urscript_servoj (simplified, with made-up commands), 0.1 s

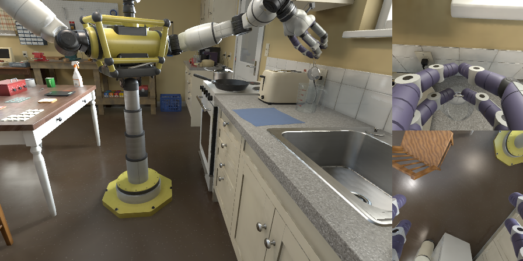R joints 19 137 -14 91 -45 98 80, 385 -813 1337, 0 0 -100, 0 100 0, 202, tips 29 -117 235, 29 116 235, -29 116 235, -29 -116 235. L joints 109 34 -98 70 -129 101 -1, 961 605 1229, 36 70 -62, 89 -46 0, 0, tips 30 12 234, 29 -11 234, -29 -19 235, -29 21 235. Torso joints 604. Camera 1513 -587 1246, -73 57 -38, 61 79 3
right: servoj([0.3332, 2.3913, -0.2465, 1.5896, -0.7934, 1.7185, 1.4020])
right: rq_move(0)
right: set_thumb([0.029, -0.117, 0.235])
right: set_index([0.029, 0.116, 0.235])
right: set_middle([-0.029, 0.116, 0.235])
right: set_ring([-0.029, -0.116, 0.235])
left: servoj([1.9081, 0.5918, -1.7165, 1.2136, -2.2441, 1.7706, -0.0244])
left: rq_move(255)
left: set_thumb([0.030, 0.012, 0.234])
left: set_index([0.029, -0.011, 0.234])
left: set_middle([-0.029, -0.019, 0.235])
left: set_ring([-0.029, 0.021, 0.235])
set_torso([0.604])

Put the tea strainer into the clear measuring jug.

left: servoj([1.9012, 0.5893, -1.6969, 1.1734, -2.2113, 1.7577, -0.0495])
left: set_thumb([0.030, 0.011, 0.234])
left: set_index([0.029, -0.009, 0.233])
left: set_middle([-0.029, -0.014, 0.233])
left: set_ring([-0.029, 0.016, 0.233])
